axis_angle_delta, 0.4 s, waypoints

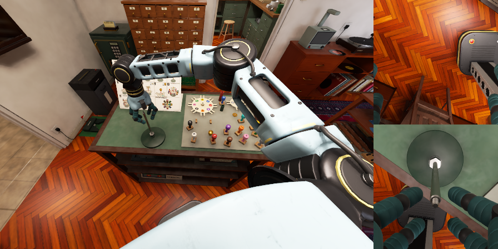R 528 -27 202, 0 -1 -100, 17 -99 1, 24, tips 19 -20 131, 19 20 131, -19 20 131, -19 -20 131. L 292 450 398, 0 0 -100, 0 -100 0, 112, tips 19 66 131, 19 -66 131, -19 -66 131, -19 66 131. Base. Head -26 52. Camera 120 -31 622, 55 -27 -79, -44 -90 0

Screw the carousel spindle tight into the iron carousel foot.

right position: 1.1 -1.5 0.0; rotation: 0.00 0.00 1.00 57.3; gripper: 2.4; thumb: 0.0 0.0 0.0; index: 0.0 0.0 0.0; middle: 0.0 0.0 0.0; ring: 0.0 0.0 0.0
left position: 0.0 0.0 0.0
base: 0.0 0.0 0.0
